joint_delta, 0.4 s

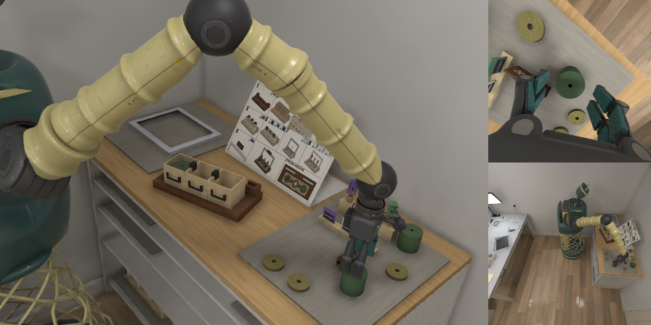R joints 145 30 -27 94 -9 -42 35, 636 -688 103, 0 1 -100, -93 -38 0, 79. Torso joints 629. Base. Camera -157 -1192 915, 55 65 -53, 78 -62 4

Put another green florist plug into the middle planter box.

R482504504503500521501500 B500500500
